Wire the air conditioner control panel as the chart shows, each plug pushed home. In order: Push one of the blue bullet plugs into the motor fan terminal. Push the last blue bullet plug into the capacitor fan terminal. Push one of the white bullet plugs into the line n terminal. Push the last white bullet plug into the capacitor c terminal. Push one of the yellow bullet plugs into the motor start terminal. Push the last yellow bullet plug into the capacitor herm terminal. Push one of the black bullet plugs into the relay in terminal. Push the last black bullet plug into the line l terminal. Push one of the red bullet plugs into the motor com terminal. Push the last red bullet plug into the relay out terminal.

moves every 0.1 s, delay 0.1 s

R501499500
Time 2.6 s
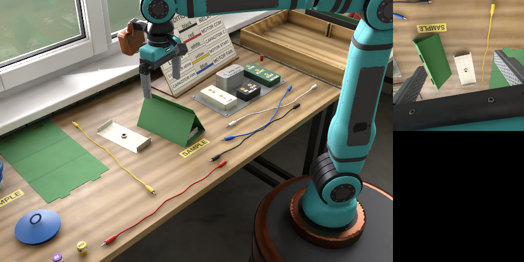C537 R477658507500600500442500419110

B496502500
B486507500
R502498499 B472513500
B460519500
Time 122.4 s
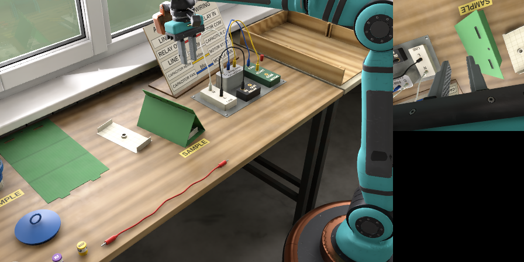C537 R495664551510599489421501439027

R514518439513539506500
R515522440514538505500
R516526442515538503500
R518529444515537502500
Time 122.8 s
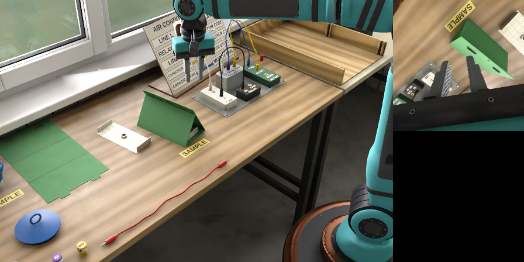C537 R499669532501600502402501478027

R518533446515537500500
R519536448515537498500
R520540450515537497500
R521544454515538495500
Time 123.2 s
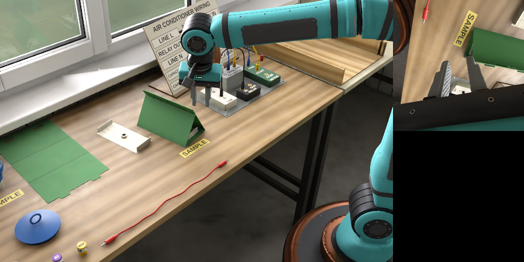C537 R504679515504598518402501519027

R522548458514537493500
R523552465513536492500
R522552473511532491500
R519546484509526492500
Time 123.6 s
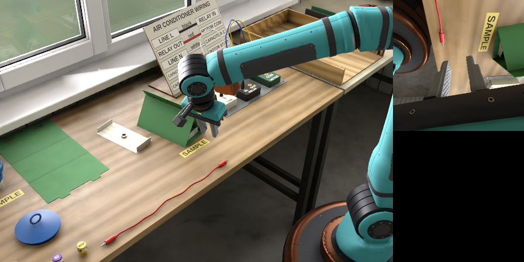C537 R510694501519594529417500556027

R515536492506519494500
R510522497503512496500
hold
R503503500500502499500
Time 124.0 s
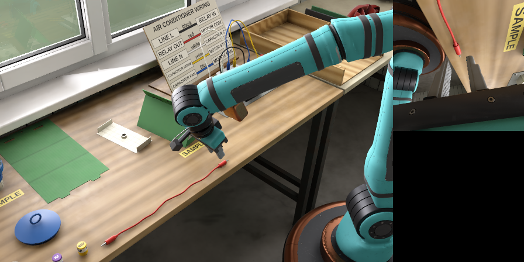C537 R515707497533589530433500574027

hold
hold
R504503504505498494500
R507507507511497487500
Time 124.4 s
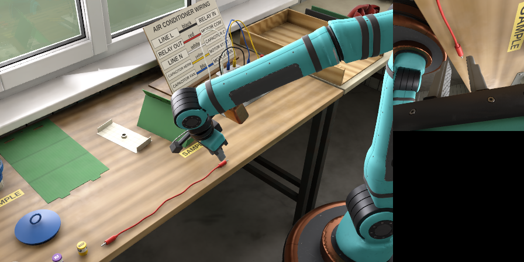C537 R516708497535589530434500575027

R509513509517495482500
R509517509519495480500
R508519508517495482500
R506519506514496485500
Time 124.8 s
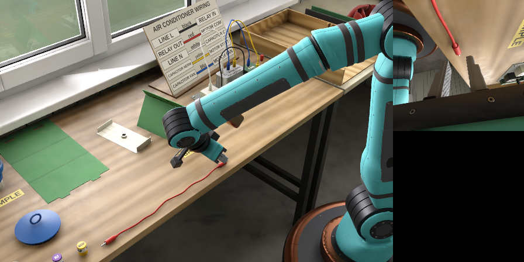C537 R518713500548575546431500572027

R505516504
R503513502505499495500
R502508500
R501504500501500500473
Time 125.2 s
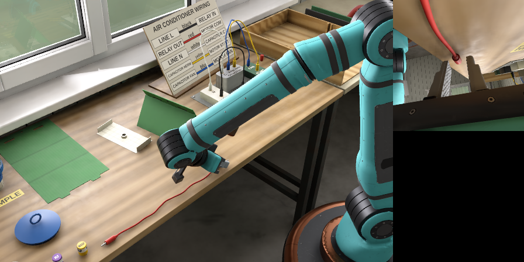C537 R519718501554564554429500570027

hold
hold
hold
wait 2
R498491503499501501500
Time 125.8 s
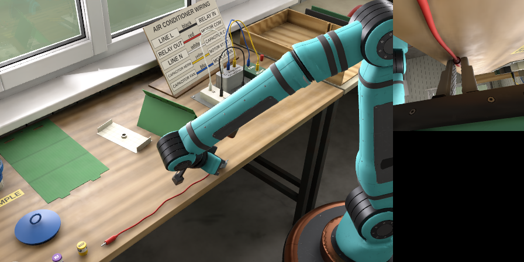C537 R519719501554564555429500570010

R496481507498502502500
R495465514496503504500
R496453520494505506500
R502443528492507509500
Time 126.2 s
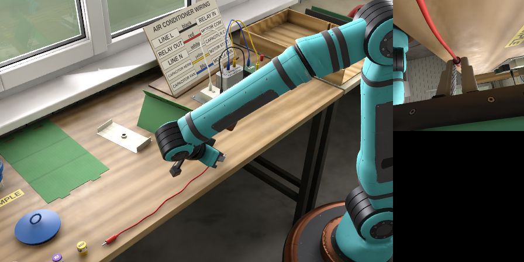C537 R518713503554567552431500572010

R510438533491509511500
R520437538490510513500
R529440540490511514500
R536444542490512515500
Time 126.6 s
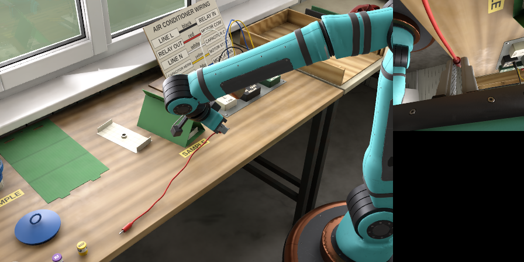C537 R521694514549578539438500578010

R542449543490512516500
R546454545490512516500
R550457545491512516500
R552461546492511516500
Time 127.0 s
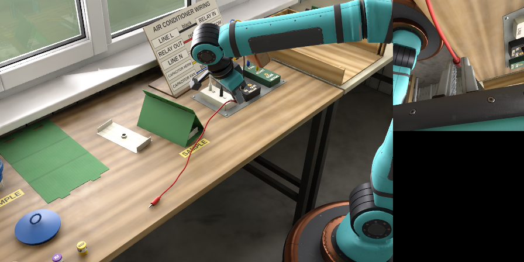C537 R535677529537590521450501587010

R554465546493511516500
R554469547494511516500
R554473547494511515500
R553477546495510514500
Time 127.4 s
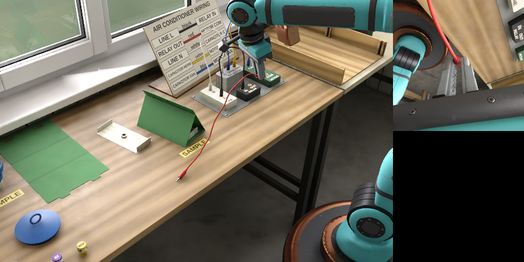C537 R550668543524596510460500592010

R551481544496509514500
R550484543496509514500
R549488542497509514500
R548491543497509513500
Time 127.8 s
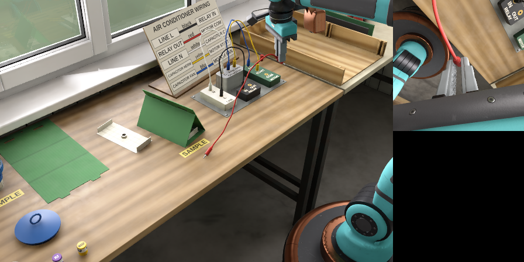C537 R567661558507600502471501596010

R546496544497509513500
R545499545497510514500
R542505548497510516500
R538512552498511518500
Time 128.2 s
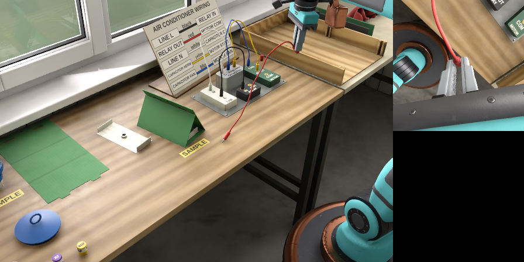C537 R581661573491600498481501598010

R530521557498511519500
R518531561498512521500
R504541563499512522500
R491548561499511522500
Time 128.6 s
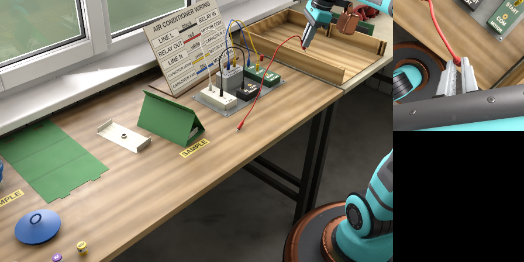C537 R588667589472596497491500600010

R481552558500510521500
R473556554500509520500
R470557549501509519500
R471555541501508517500
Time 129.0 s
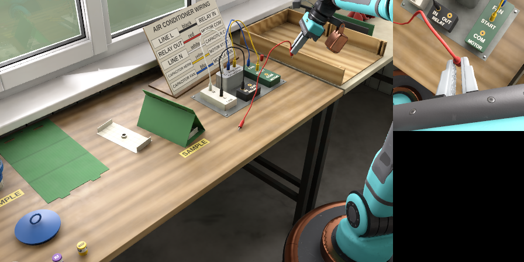C537 R581686609448586501502501600010

R476549533501507514500
R483541524501505511500
R489531516501503508500
R494519508
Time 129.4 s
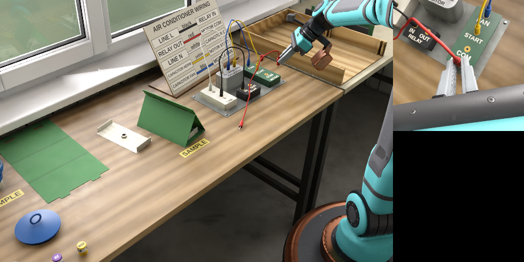C537 R575699618438578505508500600010

hold
hold
hold
hold
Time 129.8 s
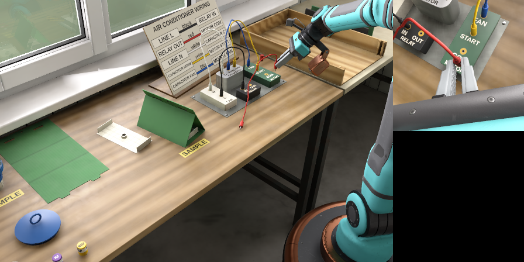C537 R574702619436577506509500600010

hold
hold
hold
R499498498
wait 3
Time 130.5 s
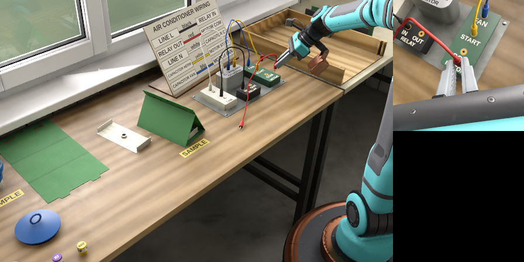C537 R573702619436577506509500600010

hold
R493501502
R486503505
R481506508
R481507507501501500500
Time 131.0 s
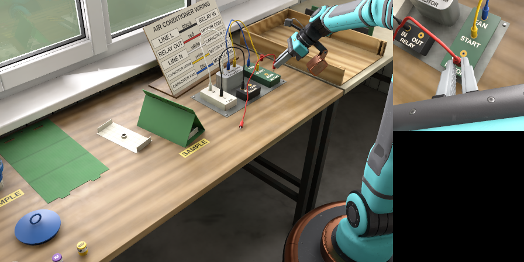C537 R571703620436577506509500600010

R486507505
R491505502
R496502501500500500500
hold
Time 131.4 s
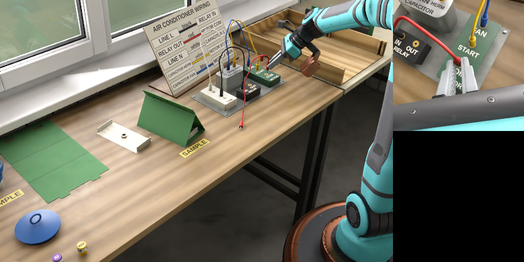C537 R567705622436577507510499600010

hold
R500499499
hold
hold
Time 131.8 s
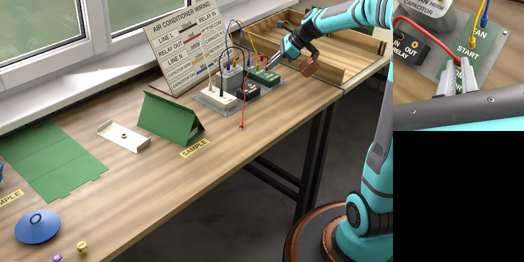C537 R566706622436577506509500600010

R501500498
R501502498
R501504499
R500506499
R500506499
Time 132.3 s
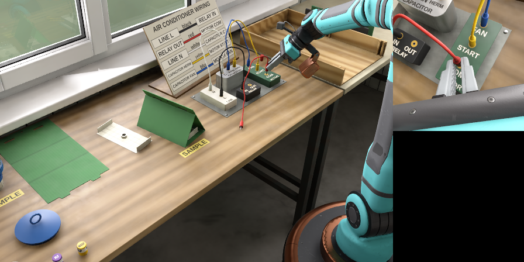C537 R566707622436577506509500600010

R500506499
R500506498
R500507498
R500508498
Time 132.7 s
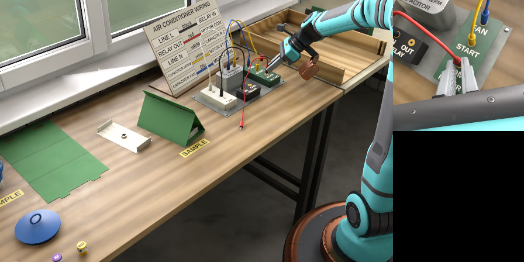C537 R566709622436576507510500600010

R500508498
R500509499
R500511499
R500509499
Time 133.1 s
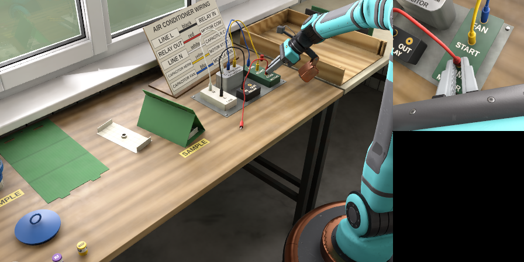C537 R566710622435576507510499600010

hold
hold
R500503498
R500498498500500499500
hold
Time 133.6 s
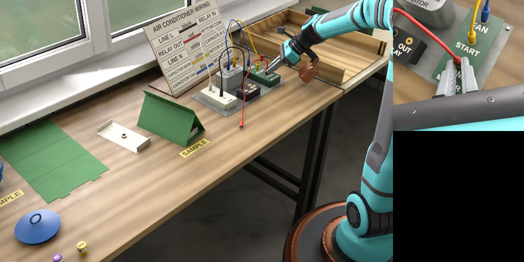C537 R566710622435575506509500600010

R500497498
hold
hold
R501497498500500500511
hold
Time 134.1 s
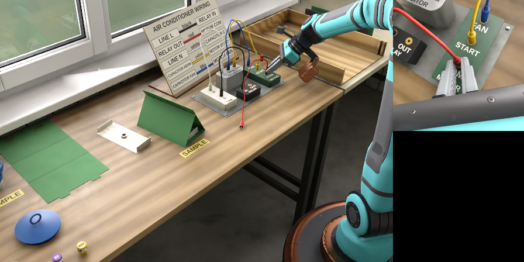C537 R566710622435576507510500600011

hold
hold
R504494499500499500500
R510484497
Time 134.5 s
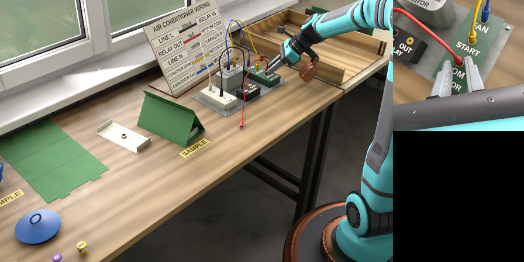C537 R567710622435576506510500600021

R519469495500494498500
R528453492500488495500
R533442492501479492500
R533437492501471489500
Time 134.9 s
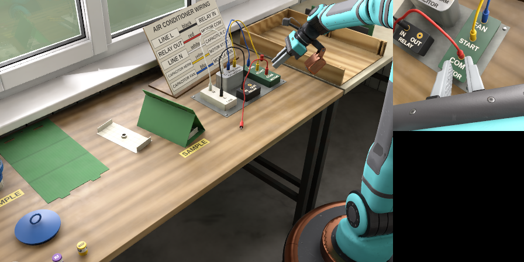C537 R574698620438578500499499600021

R530438492502465487514
R524443492503461486500
R519447492505458486500
R514451491506456487500
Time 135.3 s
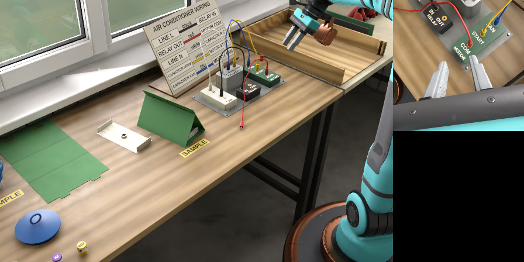C537 R582680618454587481460499592035

R509455488507455488500
R505459485508455489500
R500462482509455491500
R496465478510455493500
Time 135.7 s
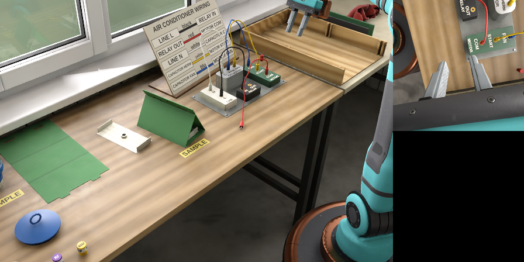C537 R584667615477593472421499562035

R492468474510455494500
R488471471511455496500
R486475467511455497500
R483478464511455499500
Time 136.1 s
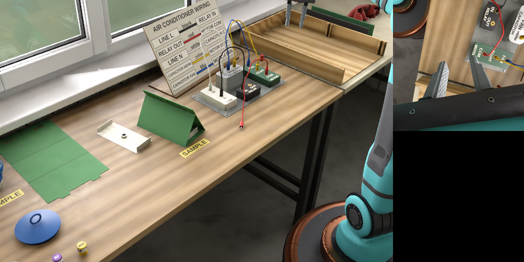C537 R582658608494597476403499522035

R481482462511455500500
R479485460511456502500
R479489459511456503500
R478492458510456504500
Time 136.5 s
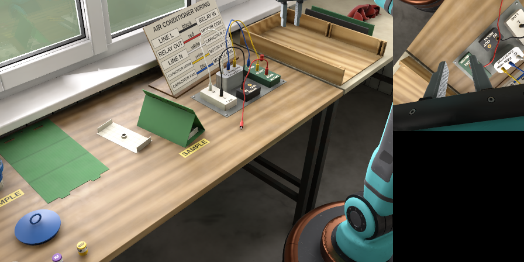C537 R576653596503599487404500473035

R478497458510456506500
R478501459509455507500
R478507461509455509500
R478512462508455510500
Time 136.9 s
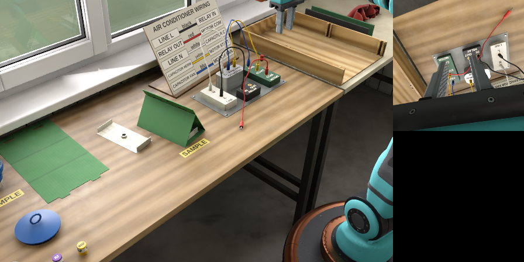C537 R569652583501600499428500431035

R478517465506456511500
R478523467505456512500
R477529471503456512500
R477535473502456512500
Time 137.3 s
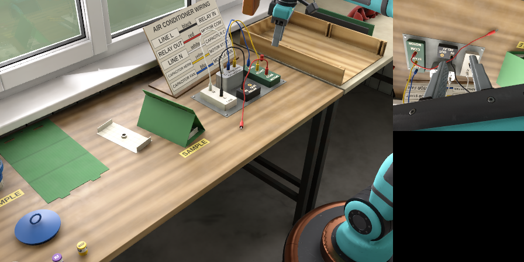C537 R562658572488599504469500405035

R476540476500456512500
R476544478499456512500
R476547481498456511500
R476550483497457511500
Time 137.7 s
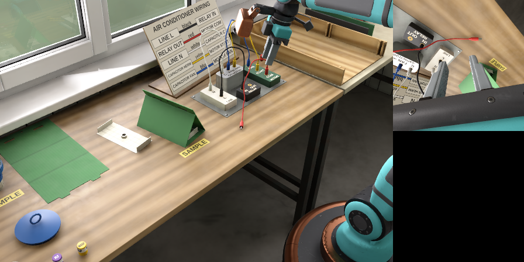C537 R554671565476597495518500402035

R477553483495457510500
R477556484494458509500
R478558484493459508500
R479558484493460507500
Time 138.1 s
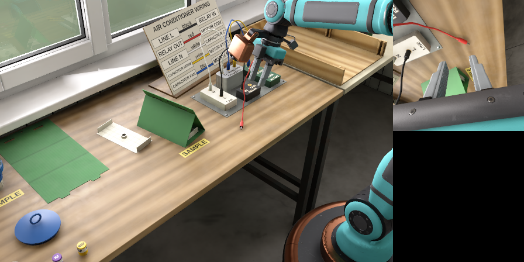C537 R546688559473594478561499421035

R482554484493464506500
R486545486494471505500
R491532489496480504500
R496517493
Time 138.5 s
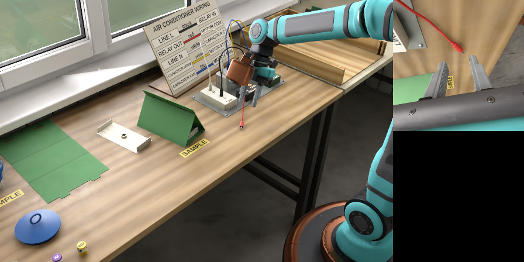C537 R541705555478590462586499449035

R499507496499495501500
hold
hold
hold
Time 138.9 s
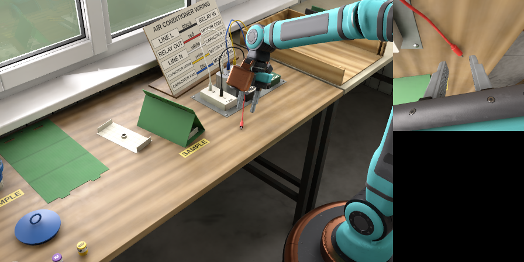C537 R540708554480589460589500455035

hold
hold
R501499500
hold
R501500500
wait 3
R498502495492499504500
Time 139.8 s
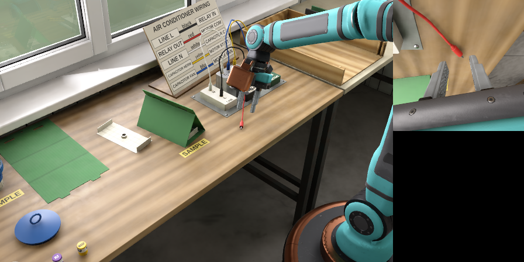C537 R540709554480589460589500455035

R495507491485499508500
R494513488478498511500
R493517488475498513500
R494519490478498512500
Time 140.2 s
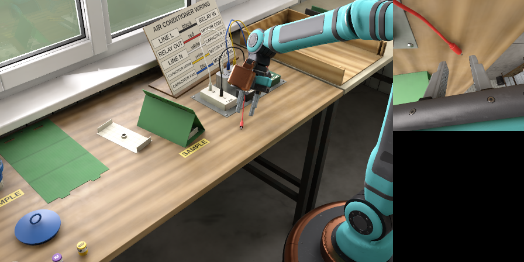C537 R539711551474580446590500456035

R496519493482498509500
R498517495488499506500
R500513497
R500508498
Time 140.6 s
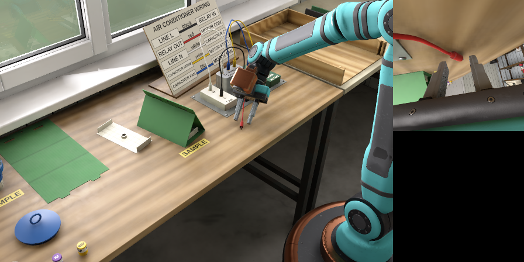C537 R537717549468565431591500458035

R500504499500500500465
R500502499
hold
R501500499500500500500
